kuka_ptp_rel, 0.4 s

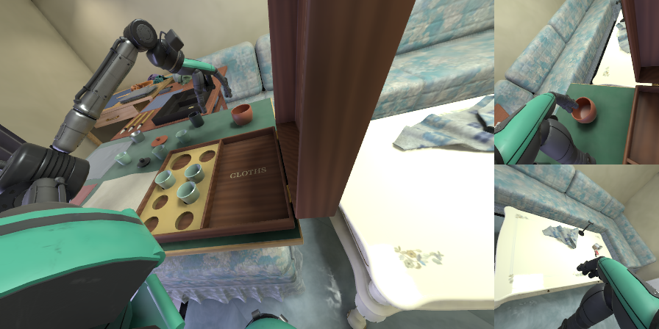R joints 112 66 -33 130 -90 115 -124, 438 -234 983, 0 0 -100, 100 0 0, 96, tips 15 -12 123, 21 106 124, 4 106 125, -13 107 122, -28 104 102. L joints 89 92 -41 95 93 -77 1, 548 501 889, -1 -1 -100, -100 6 1, 87, tips 15 5 125, 24 -98 126, 6 -98 125, -10 -40 66, -21 -39 59. Torso joints 56. Base. Head 42 25. Camera 250 62 1065, 44 61 -66, 61 -74 -28

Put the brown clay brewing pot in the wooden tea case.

R: PTP_REL {A1 0.00, A2 0.01, A3 0.01, A4 0.05, A5 0.02, A6 0.00, A7 0.04}
L: PTP_REL {A1 4.90, A2 -15.82, A3 0.54, A4 -11.79, A5 -14.21, A6 -5.26, A7 2.43}
L: GRIP(96.0)
L: SET_thumb({thumb_x 0.1, thumb_y 4.2, thumb_z -1.0})
L: SET_index({index_x 0.1, index_y -4.4, index_z -0.9})
L: SET_middle({middle_x 0.0, middle_y -4.7, middle_z 0.1})
